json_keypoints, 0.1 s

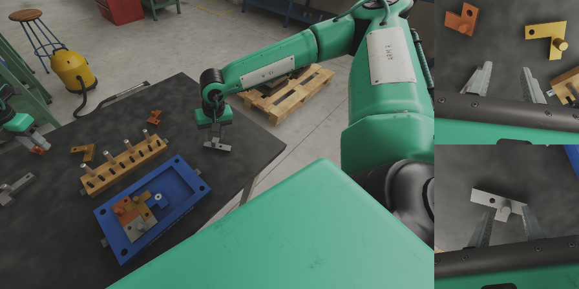R 488 -239 69, 1 1 -100, 29 96 1, 45. L 714 277 103, 0 0 -100, -56 -83 0, 45. Base. Camera 120 -38 571, 52 -31 -79, -50 -86 0
{"right": {"points": [487.1, -240.7, 189.1, 478.7, -270.8, 68.7, 497.4, -208.2, 69.5]}, "left": {"points": [714.2, 276.6, 223.2, 695.7, 249.8, 103.2, 732.1, 303.6, 103.2]}, "base": [0.0, 0.0, 0.000]}

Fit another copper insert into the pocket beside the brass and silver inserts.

{"right": {"points": [488.0, -242.1, 185.0, 480.3, -272.6, 64.7, 498.5, -209.9, 65.3]}, "left": {"points": [750.1, 300.1, 209.9, 731.6, 274.6, 89.7, 770.7, 326.4, 90.2]}}
